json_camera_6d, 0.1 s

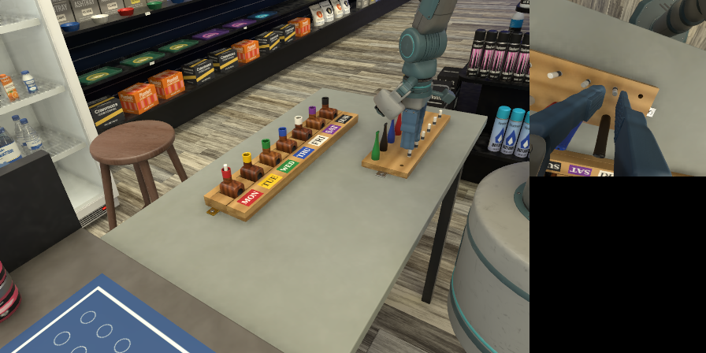R 364 -85 991, 8 83 55, -59 48 -65, 21. Base. Camera 559, -8 -83 -55
{"arm": {"position": [0.364, -0.085, 0.991], "rotation": [0.803, 0.274, -0.530, -0.591, 0.479, -0.648], "gripper": 0.021}, "base": [0.000, 0.000, 0.000]}

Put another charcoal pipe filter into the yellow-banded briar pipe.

{"arm": {"position": [0.366, -0.072, 0.998], "rotation": [0.803, 0.274, -0.530, -0.592, 0.479, -0.649], "gripper": 0.021}, "base": [0.000, 0.000, 0.000]}
